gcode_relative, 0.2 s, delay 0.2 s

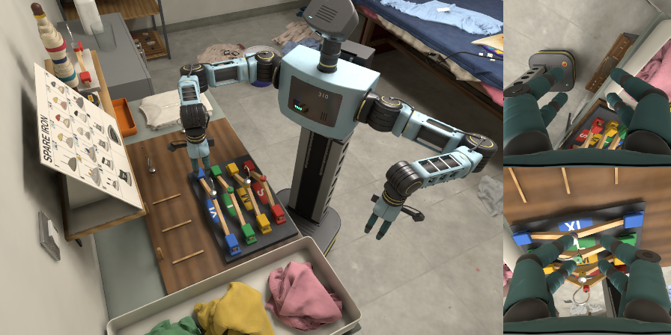R 515 -189 250, 0 0 -100, -62 -78 0, 30, tips 19 -23 132, 19 23 131, -19 22 131, -19 -23 131. L 359 381 229, 0 0 -100, 100 0 0, 54, tips 18 35 131, 19 -35 131, -19 -34 131, -19 35 131. Base. Camera 1030 374 1091, -55 -38 -75, -58 81 2

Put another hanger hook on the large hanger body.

T1 G91 G1 X-0.8 Y-51.4 Z-18.9 A0.2 B0.0 C13.2 S28.4
T1 M100 (middle) 0.0 -1.1 0.1
T2 G91 G1 X0.0 Y0.0 Z0.0 A0.0 B0.0 C0.0 S54.5
